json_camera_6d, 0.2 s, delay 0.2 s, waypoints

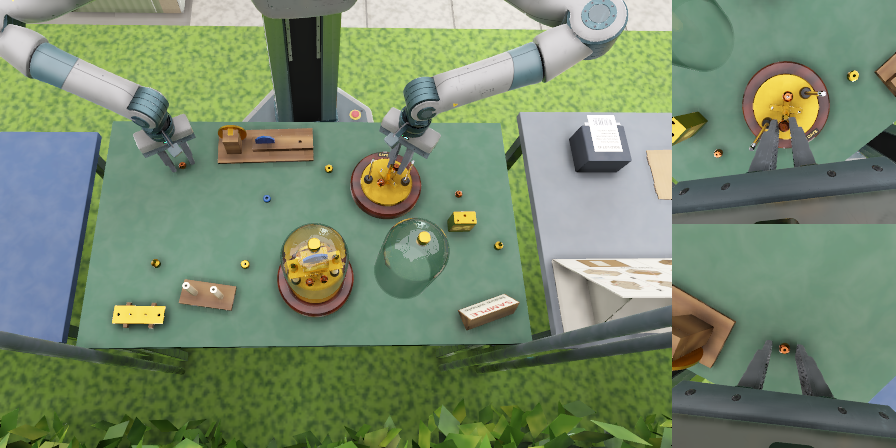R -412 -163 1283, -2 34 94, -90 41 -17, 40. L 154 -148 1222, -10 42 90, -83 -53 16, 18. Base. Camera 1189, 3 -34 -94
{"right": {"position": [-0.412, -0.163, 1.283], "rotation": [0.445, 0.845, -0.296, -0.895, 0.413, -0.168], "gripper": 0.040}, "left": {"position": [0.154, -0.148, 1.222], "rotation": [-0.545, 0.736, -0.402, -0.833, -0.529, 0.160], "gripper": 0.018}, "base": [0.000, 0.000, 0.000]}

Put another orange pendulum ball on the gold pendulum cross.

{"right": {"position": [-0.413, -0.160, 1.291], "rotation": [0.445, 0.844, -0.298, -0.895, 0.413, -0.168], "gripper": 0.040}, "left": {"position": [0.154, -0.144, 1.234], "rotation": [-0.545, 0.735, -0.403, -0.833, -0.530, 0.160], "gripper": 0.000}, "base": [-0.001, -0.001, 0.000]}
